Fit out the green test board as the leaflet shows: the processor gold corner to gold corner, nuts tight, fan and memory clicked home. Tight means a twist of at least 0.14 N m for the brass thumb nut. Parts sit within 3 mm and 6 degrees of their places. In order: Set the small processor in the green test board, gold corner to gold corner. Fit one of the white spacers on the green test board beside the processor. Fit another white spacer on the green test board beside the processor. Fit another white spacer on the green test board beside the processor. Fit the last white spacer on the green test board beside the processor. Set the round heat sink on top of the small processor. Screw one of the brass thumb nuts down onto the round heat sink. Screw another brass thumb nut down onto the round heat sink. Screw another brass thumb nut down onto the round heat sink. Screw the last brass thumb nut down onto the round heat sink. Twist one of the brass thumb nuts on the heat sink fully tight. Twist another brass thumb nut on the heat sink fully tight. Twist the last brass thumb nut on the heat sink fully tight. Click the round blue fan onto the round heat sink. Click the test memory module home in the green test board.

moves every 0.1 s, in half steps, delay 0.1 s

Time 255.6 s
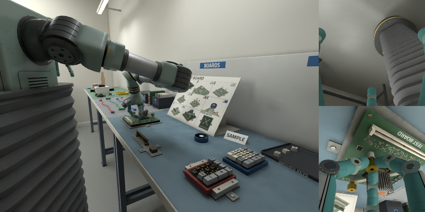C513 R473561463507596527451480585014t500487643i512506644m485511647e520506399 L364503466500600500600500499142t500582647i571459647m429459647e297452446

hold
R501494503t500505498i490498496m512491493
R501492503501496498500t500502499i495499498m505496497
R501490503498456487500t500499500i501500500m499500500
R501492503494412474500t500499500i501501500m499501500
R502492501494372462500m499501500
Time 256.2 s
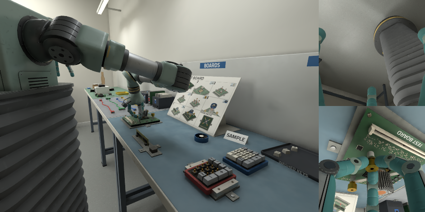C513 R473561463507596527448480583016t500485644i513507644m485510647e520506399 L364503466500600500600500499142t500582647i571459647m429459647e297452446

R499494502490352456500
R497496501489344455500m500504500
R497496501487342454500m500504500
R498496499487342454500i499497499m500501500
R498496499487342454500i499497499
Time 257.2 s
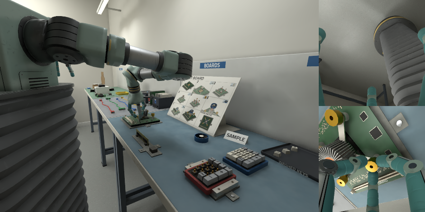C513 R473560464508596528445527421019t500484644i514508644m484512647e521494402 L364503466500600500600500499142t500582647i571459647m429459647e297452446

R497496498495432481500
R497496496498470492500i497496498
hold
hold
Rt500503499
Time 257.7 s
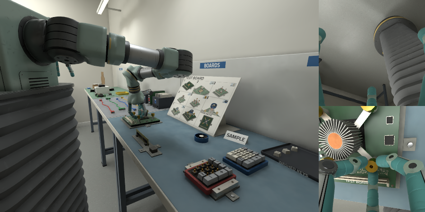C513 R473560464508596528493528404019t500484643i514508644m484512647e522492403 L364503466500600500600500499142t500582647i571459647m429459647e297452446

Rt500494503i503501502m504495500
R497498498t500493503i504503502
R497500498m505495499
R498502499t500501500i499500500m504497497
R498502499502508501500t500507498i492496497m508494495
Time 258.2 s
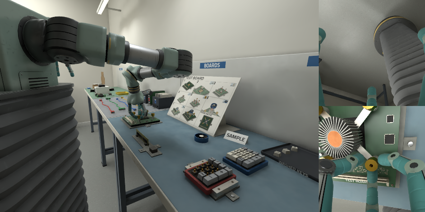C513 R473560464508596528493528404023t500478646i517510646m487509647e522492403 L364503466500600500600500499142t500582647i571459647m429459647e297452446

R498500499505544512500t500511496i486492494m513491492
R498498499507586524500t500509496i487493493m514491491
R500498500510622535500e498516499
R500498500512642541500m513491492
R500496500512650544500t500507497i491496496m511492494
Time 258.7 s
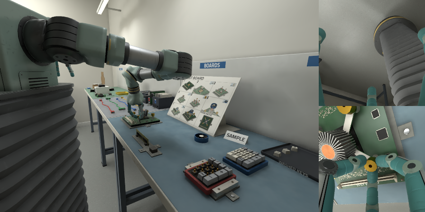C513 R473561464508596528452528417015t500482645i514507644m489508646e521494403 L364503466500600500600500499142t500582647i571459647m429459647e297452446

R501496498514652544500t500508496i490495495m512491492
R501498498514652544500m513491492
R499498497514652544500
R499498497512652544500t500507497i490496496m513490491
R499498497511652545500
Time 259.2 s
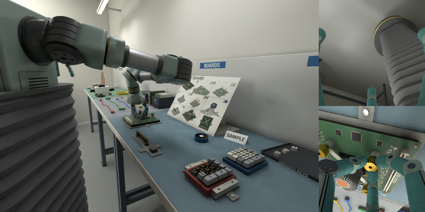C513 R473561464508596528400509498015t500483644i513507644m489509646e521499401 L364503466500600500600500499142t500582647i571459647m429459647e297452446

R499498497511652545500
R500498496512644544500t500505498i492497497m512490492e492530493
R500496496510608531500t500506497i490496495m513488490
R498496495506566517500t500506498m512488491
hold
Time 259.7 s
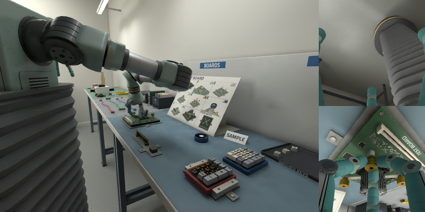C513 R473561464508596528437483576014t500484644i513508644m489510646e520505400 L364503466500600500600500499142t500582647i571459647m429459647e297452446

R497496496
hold
hold
R497494496t500504498i492497496m510491493
R497490496500492500500t500501500i497499499m503496498
R497490496496452486500t500499500i501500500m499500500
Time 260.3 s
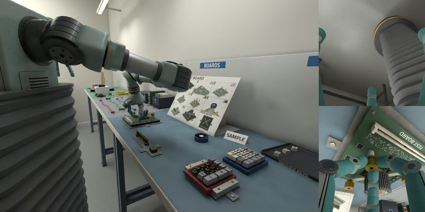C513 R473561464508596528444481581015t500484644i513508645m489510647e520506400 L364503466500600500600500499142t500582647i571459647m429459647e297452446

R497490496494408474500t500498500i501500500m499501500
R497492496489370462500t500499500
R498494499488352456500
R498496499487346454500
R498498499487344454500m502499499
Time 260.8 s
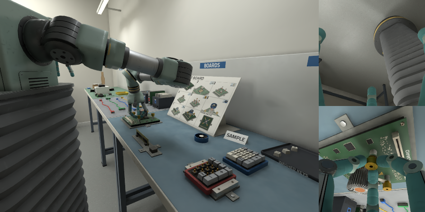C513 R473560464508596528405499531019t500482644i514509645m486511647e521502400 L364503466500600500600500499142t500582647i571459647m429459647e297452446

R499498497487342454500
R499498497487342454500
R499496497487342454500e503466511
R499496497487342454500m501500499
R498496499487342454500
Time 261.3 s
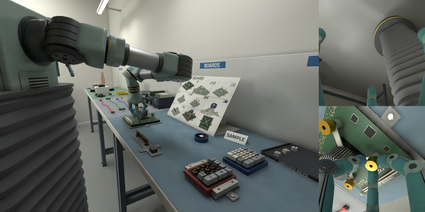C513 R473560464508596528428525435019t500482645i514510645m487510647e521496402 L364503466500600500600500499142t500582647i571459647m429459647e297452446

R498496499488350456500
R498498499491388467500i499498499
R499496497496432479500t500501500
Rt500502500
Rm501500500
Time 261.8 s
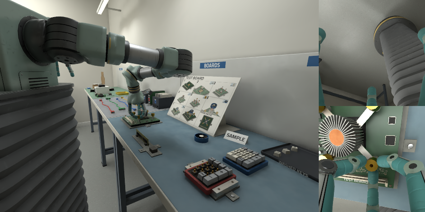C513 R473560464508596528501528404019t500482645i514509645m487510646e522492403 L364503466500600500600500499142t500582647i571459647m429459647e297452446

Rt500502499i499498499
Rt500502499
R497498498t500497502i503500501m500497500
Rt500500501i499498500m504495498
R497500498t500503499i494496498m508493496
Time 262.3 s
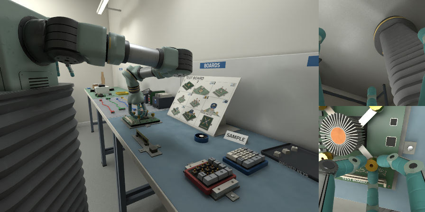C513 R473560464508596528504528404020t500482646i516509645m486510647e522491403 L364503466500600500600500499142t500582647i571459647m429459647e297452446

R498502499t500503498i495498498m506495496
R498502499500502500500t500504498i495498498m506495496
R498502499503534511500t500505498i494497497m507495496
R498502499507580524500t500506498i493496497m509494496
R498502499510622535500t500507497i491495495m510493494
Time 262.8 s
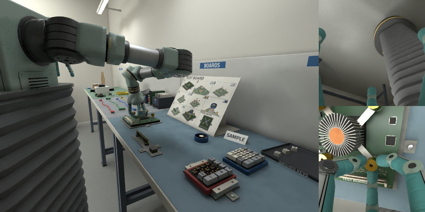C513 R473560464508596528497529404016t500483645i515508645m488508646e522492403 L364503466500600500600500499142t500582647i571459647m429459647e297452446

R498500499512648544500t500508497i489495495m511492494e497524498
R498500499513658546500t500508496i488496494m511491493
R500500500512662548500
R498500499512664548500i488497495m510490493
R498500499514664549500
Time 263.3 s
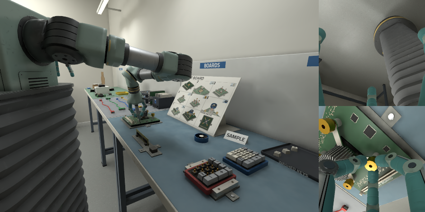C513 R473561464508596528416521451015t500483645i514506643m489509646e521496402 L364503466500600500600500499142t500582647i571459647m429459647e297452446

R499500497514664549500
R499498497515664547500
R499498497514664549500i491499497m509488493e492534493
R499498497513662546500t500507497m508487493
R499498497511630538500t500508497i491501498m507484493
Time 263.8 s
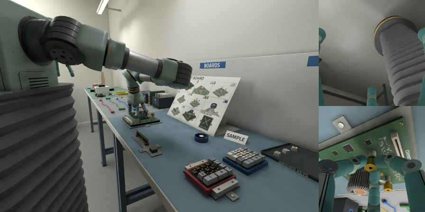C513 R472561464507596528415491552014t500483645i513505643m491512646e520503400 L364503466500600500600500499142t500582647i571459647m429459647e297452446

R501496498507584524500i492502498m506482493
Ri491503498m506480492
R499498497501496498500t500508496m506479491
Rt500509496i491503497
Ri494498497m505479492
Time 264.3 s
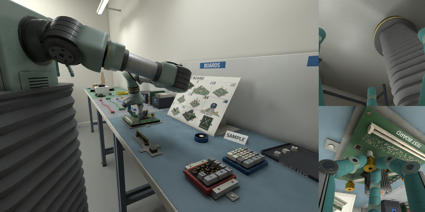C513 R472561464507596528447480582014t500482645i510508644m492512646e520506400 L364503466500600500600500499142t500582647i571459647m429459647e297452446

hold
Rt500509496i497497498
Rt500508497m505483493
R503494495t500503499i499499500m503494498
R506490494498496499500t500499500i500501500m500501500
R506490494497464489500t500498500i502501500m498501500
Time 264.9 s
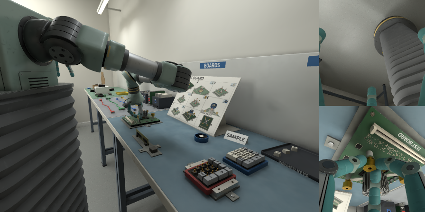C513 R472561464508596528443481580015t500482645i510509644m491513646e520506400 L364503466500600500600500499142t500582647i571459647m429459647e297452446

R506492494493420476500
R503494495490382465500t500499500
R500496496488360459500t500502500
R499496497488350456500t500502500m500498499
R499496497489348455500i498498499m501498499
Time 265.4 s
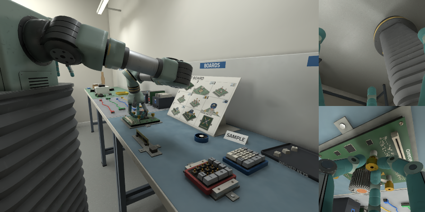C513 R473560463508596528407497536020t500481645i512511644m488514646e521502400 L364503466500600500600500499142t500582647i571459647m429459647e297452446

R499496497489348455500
R499496497488350456500
R500496500484382471500i498497499m503499499
R500498500481424489500
R501500503476464505500i499498499m503499499e496488516
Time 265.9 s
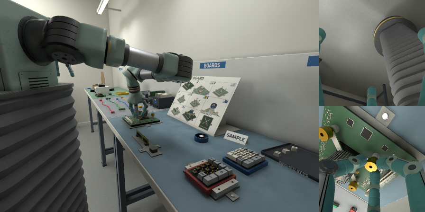C513 R473560463507596527418521447018t500482645i511510644m488513646e522497401 L364503466500600500600500499142t500582647i571459647m429459647e297452446

R501500503473486515500
R501498503479496513500
R500498500488498509500m503499499
hold
hold
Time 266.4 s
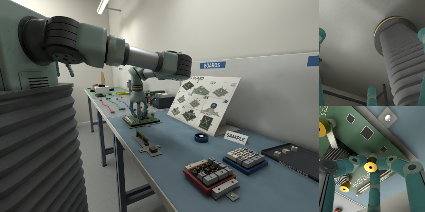C513 R473561464499599514423508436018t500482645i511510643m489513646e521495403 L364503466500600500600500499142t500582647i571459647m429459647e297452446

hold
hold
Rt500502501i507500503m497495500
Rt500501500i503498502m500493499
Rt500508496i492492496m511488493
Rt500511494i485490491m518488489
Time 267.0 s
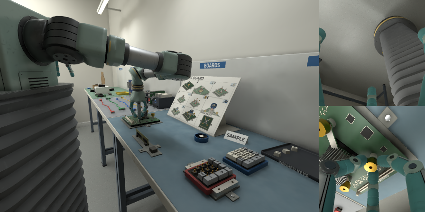C513 R473561464498599514423507436018t500483646i514509645m487511646e521495403 L364503466500600500600500499142t500582647i571459647m429459647e297452446

R498498499500504500500t500507497i491494495m514492493
R498498499500516500500t500509496i489494494m516491491
R497498501500526500500t500512494i486493492m519489488
R498498499500534500500t500514493i484491490m521488486
R498498499500538500500t500516491i481490487m523486484
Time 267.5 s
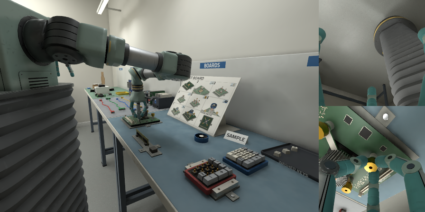C513 R473561464499599514418507443014t500484645i513507644m489511645e521496403 L364503466500600500600500499142t500582647i571459647m429459647e297452446

R499498497500538500500t500517490i479488485m524484482
R499498497500536500500m523484483
R500498496500534500500i478489485m521483483
R500498496500532500500
R500498496500532500500
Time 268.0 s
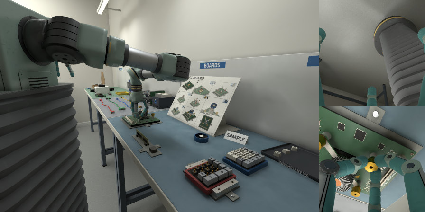C513 R473561464502599514407507463014t500485645i513505644m493512644e520497404 L364503466500600500600500499142t500582647i571459647m429459647e297452446

R498498495500534500500i477491485m519482484
R499498493500534500500
R499498493500532500500t500517490i476493485m517481485
R499498493498526499500
R498496495498518499500i477495486m517479485
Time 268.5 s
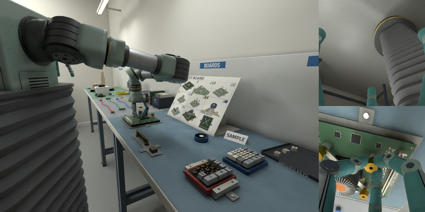C513 R473561464505599513402507484013t500485644i512504643m494514644e519498405 L364503466500600500600500499142t500582647i571459647m429459647e297452446

R499496497501514498500i479496488
R498496499501512498500m517478484
R498496499501512498500
R498496499500514500500i479498488m516477484
R499496497500520500500
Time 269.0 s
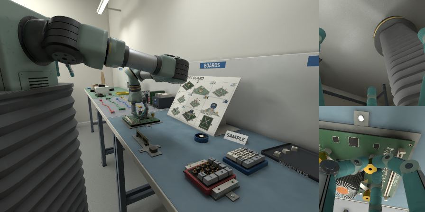C513 R473561463507599512401507493012t500485644i511503643m494514644e519499406 L364503466500600500600500499142t500582647i571459647m429459647e297452446

R498496499500524500500m516476484
R498496499500530500500
R498496499500532500500i479500489m515474484
R498496499500534500500
R498496499500530500500
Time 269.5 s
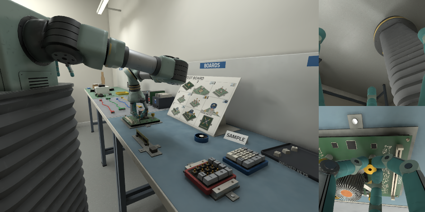C513 R473561463508599511401507510011t500485644i510502642m494514644e518500407 L364503466500600500600500499142t500582647i571459647m429459647e297452446

Rt500517491i480502490m514473484
R500496500501512498500
Rt500517490i480503490m512471484
hold
hold
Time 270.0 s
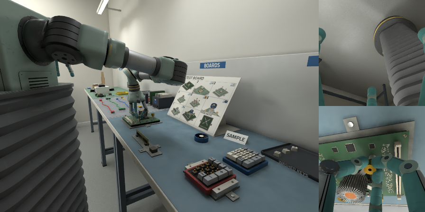C513 R473561463509599510402507521010t500485644i510502642m495514644e517500408 L364503466500600500600500499142t500582647i571459647m429459647e297452446

R499494502t500515492i483503492m514476485
R500494504t500506497i493500497m507491495
R502494505t500499500i501500500m499500500
R501492507t500498500i501501500m498500500
R500486504t500498500m497500501
R500478504m497499500
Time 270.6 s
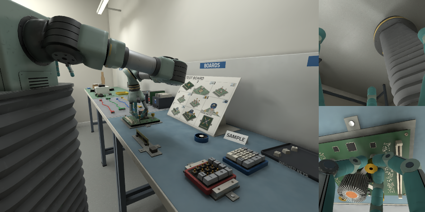C513 R473561464510599510403507521016t500483644i514502643m495517644e517500408 L364503466500600500600500499142t500582647i571459647m429459647e297452446

R501460503499498502500i497501499
R507442504498494503500t500501500i496501498m499498500
R531438517494480510500i495501498
R558446532488466518500i498501499m496500501
R582464546486454524500t500498501i503504502m493498501
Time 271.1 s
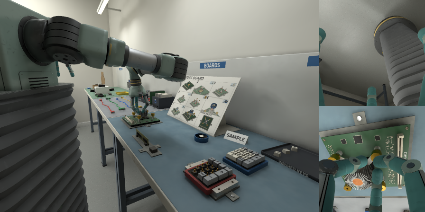C513 R475553465507599508402505517015t500484644i512504642m492515644e518497408 L364503466500600500600500499142t500582647i571459647m429459647e297452446

R593484552484450528500t500496502i506505503m492497502
R588512547487454527500t500496502i506505503m493497502
R571536537492460523500t500497501i504503502m496498501
R545548523496472516500m497499501
R524550511i501501501
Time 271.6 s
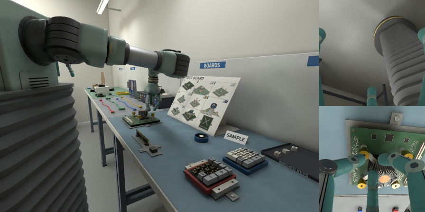C513 R490554474489599498401489488025t500479646i518510646m483512646e519493407 L364503466500600500600500499142t500582647i571459647m429459647e297452446

R508538502m499499500
R501526498
R498512499
hold
hold
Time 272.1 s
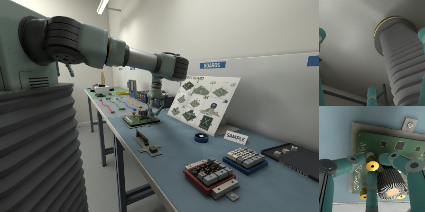C513 R493560475486599498402486483026t500479646i518510646m482510646e518496408 L364503466500600500600500499142t500582647i571459647m429459647e297452446

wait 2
Rt500504500i496498500m504498500
hold
Rt500504500i496498500m504498500
Rt500504500i498499500m504498500
Rt500504500i500500499m504498500
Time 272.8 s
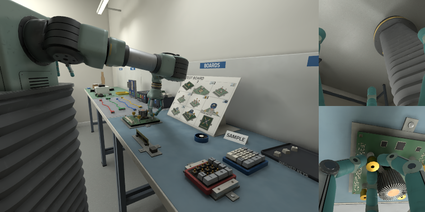C513 R493560475486599498402486483019t500483646i516509647m485509646e518497408 L364503466500600500600500499142t500582647i571459647m429459647e297452446

Rt500501500i498499499m501499499
Rt500508496i487493494m511493494
Rt500515491i478487486m520488486
Ri479488487m520488487
hold
R497496496500506500500i480488487
R497498496500518500500t500515492i480487487m520488487
R496498495500528500500
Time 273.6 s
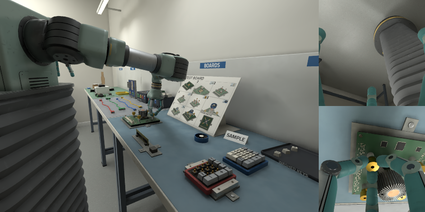C513 R492561475487599498402486484014t500486645i513509646m487508646e518497408 L364503466500600500600500499142t500582647i571459647m429459647e297452446

R497498494500536500500i479487487m521487486
R497498494500536500500t500516492i478487486
R497498494500536500500t500518490i476487484m521485484
R497498494500536500500t500520489i474487482m523483482
R498498492500536500500i473487482m523482482
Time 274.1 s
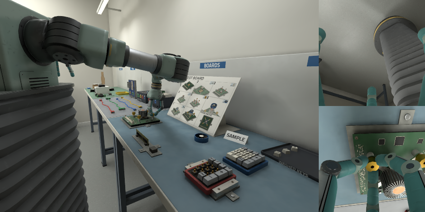C513 R492561475486599501401486504014t500485646i514506646m489509646e519498406 L364503466500600500600500499142t500582647i571459647m429459647e297452446

R496498491500532500500i473488482m522482482
R496498491499524502500
R496498491499518502500
R496498491497514501500
R496498491497512501500i472489482m522481482
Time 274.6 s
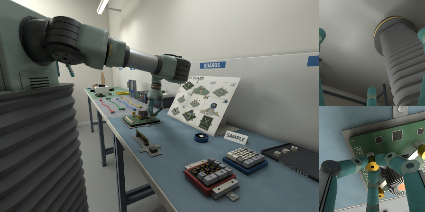C513 R492561475487599503403486522014t500485646i515506646m489509646e519498405 L364503466500600500600500499142t500582647i571459647m429459647e297452446

R496498491498512499500
R495498493500512500500
R496498491500512500500i472490482m521480482
R496498491499512502500
R496498491499512502500
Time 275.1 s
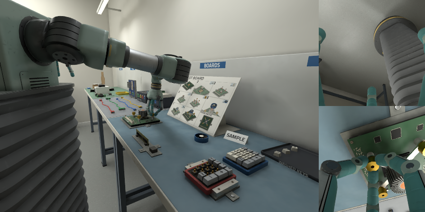C513 R492561475487599504405487529014t500485646i515506646m489509646e520499404 L364503466500600500600500499142t500582647i571459647m429459647e297452446

R494498490497512501500i471491483m522480482
R493498492497512501500
R493498492499516502500i472490482m524486482
R492498493499522502500m526488482
R492498493500524500500e500500500
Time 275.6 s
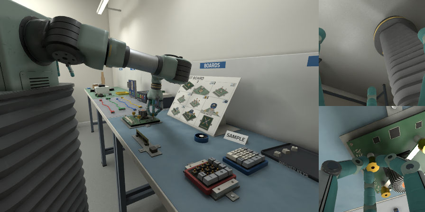C513 R493561475487599505408486536013t500486645i513507646m485503645e520499404 L364503466500600500600500499142t500582647i571459647m429459647e297452446

R490498492500522500500
R490498492498518499500m526489482
R490498492499514502500
R490498492499512502500
R490498492499512502500
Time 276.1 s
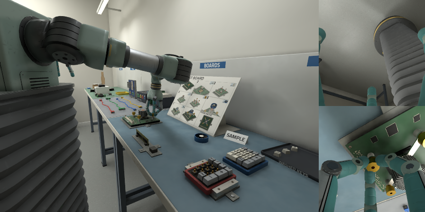C513 R493561475489599507413487548013t500486645i514507646m486504645e520498403 L364503466500600500600500499142t500582647i571459647m429459647e297452446

R497496496500500500500t500519489i472489482m527489482
hold
hold
hold
Rm527490482
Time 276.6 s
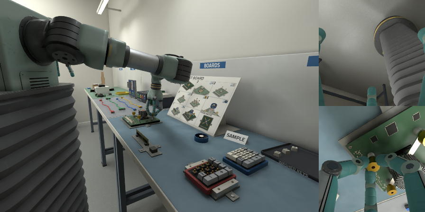C513 R493561475489599507414486549013t500487645i514507646m486505645e520498403 L364503466500600500600500499142t500582647i571459647m429459647e297452446

Rt500516491i476490485m523490485
R495496497t500507497i489496495m510496495
R492494498500498500500t500499500i500500501m499500500
R490494497504470497500t500498500i501501500m498501500
R492496498507432495500t500497500i502502500m498501500
R494496499511400492500t500498499i503502499m498502499
R497496498514384492500t500499499m499502500
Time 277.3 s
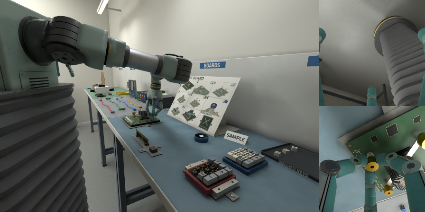C513 R492560475489599507409487539019t500483646i516508647m483506646e520498403 L364503466500600500600500499142t500582647i571459647m429459647e297452446

R498496499504404497500
R500496500490438501500
R499496502485470503500
R497496501
hold
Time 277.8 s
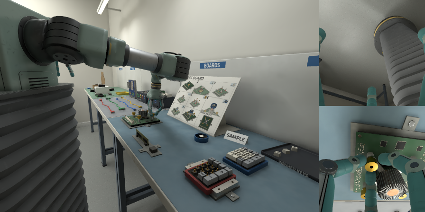C513 R492560475487599501402487485023t500481645i519510646m482507646e519496406 L364503466500600500600500499142t500582647i571459647m429459647e297452446

hold
hold
hold
Rt500497501i498500501m502502501
Ri496499501m504500501
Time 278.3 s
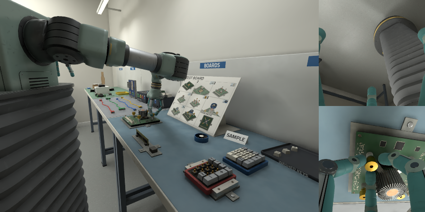C513 R492560475487599498402486484023t500481645i519510646m482508646e518496408 L364503466500600500600500499142t500582647i571459647m429459647e297452446

hold
Ri495498500m505498500
Ri495497500m505497500
Ri495497499m501500499
Rt500502500i496498498m504498498
Rt500508497i489494493m512493493
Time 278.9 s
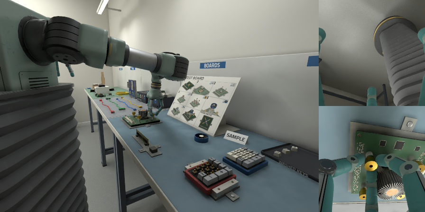C513 R492560475486599498402486484019t500479646i513508648m486507647e518496408 L364503466500600500600500499142t500582647i571459647m429459647e297452446

Rt500515493i480489486m522488486
R498496499500500500500t500520489i473485479m529484479
Rm528485479
R499496497500510500500t500518491i474485481
R501498498500520500500
R502498497500532500500i473486481
